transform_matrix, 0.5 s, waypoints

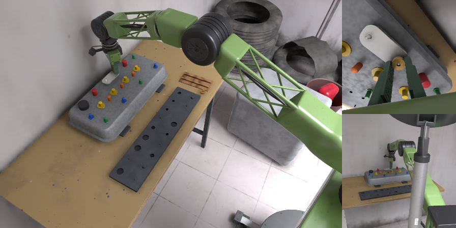R 1137 177 107, 1 1 -100, 95 -30 1, 23. Camera 301 666 933, 44 -46 -77, -72 -70 0
matrix: 0.299 0.954 0.007 1.137 0.954 -0.299 0.006 0.177 0.008 0.005 -1.000 0.107; gripper: 0.023

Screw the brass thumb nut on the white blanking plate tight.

matrix: 0.902 0.432 0.011 1.136 0.432 -0.902 0.005 0.179 0.012 0.000 -1.000 0.108; gripper: 0.014
